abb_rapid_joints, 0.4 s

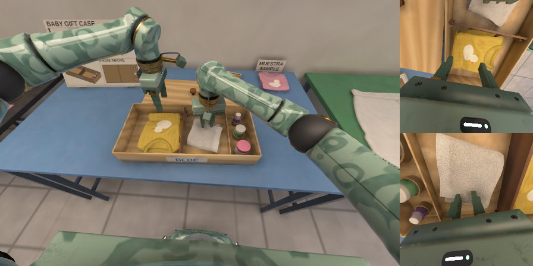R joints 77 5 -69 74 105 -125 -86, 534 1 50, -1 0 -100, -19 98 1, 24. L joints 102 34 -89 90 -125 111 110, 550 167 148, 0 0 -100, -100 1 0, 60. Torso joints 261. Base. Head 4 54. Camera 172 5 486, 59 4 -81, 7 -100 0
T_ROB_R: MoveAbsJ [76.8,4.6,-68.5,73.6,105.2,-124.7,-85.7], vmax, fine, tool0;
T_ROB_R: g_MoveTo 24.2;
T_ROB_L: MoveAbsJ [102.3,33.8,-89.0,89.8,-125.2,111.5,109.5], vmax, fine, tool0;
T_ROB_L: g_MoveTo 60.3;
Set_torso [261.5];
Set_base [0.0,0.0,0.0];
Set_head [4.0,53.9];

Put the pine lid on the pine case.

T_ROB_R: MoveAbsJ [81.3,5.6,-69.2,75.8,112.2,-128.0,-79.6], vmax, fine, tool0;
T_ROB_R: g_MoveTo 28.2;
Set_head [3.8,53.9];
